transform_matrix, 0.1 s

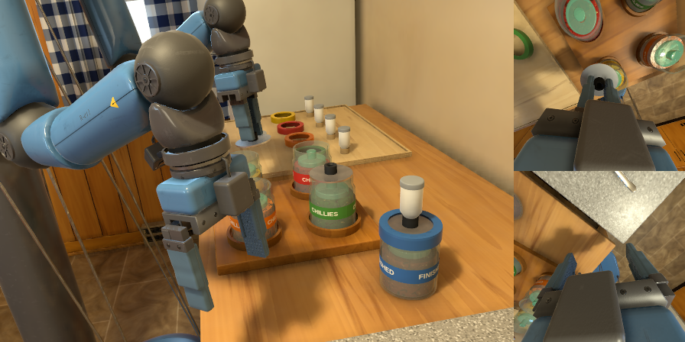R 370 -430 125, 11 -8 -99, -60 -80 0, 94. L 407 -35 157, 10 -5 -99, -51 -86 -1, 21. Base. Camera 416 -826 410, -1 92 -39, 99 -4 -10
right matrix: 0.793 -0.599 0.113 0.370 -0.593 -0.801 -0.085 -0.430 0.141 0.000 -0.990 0.125; gripper: 0.094
left matrix: 0.853 -0.512 0.102 0.407 -0.509 -0.859 -0.053 -0.035 0.115 -0.007 -0.993 0.157; gripper: 0.021
base: 0.000 0.000 0.000

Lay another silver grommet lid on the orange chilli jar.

left matrix: 0.785 -0.613 0.090 0.404 -0.608 -0.790 -0.073 -0.088 0.116 0.002 -0.993 0.159; gripper: 0.010
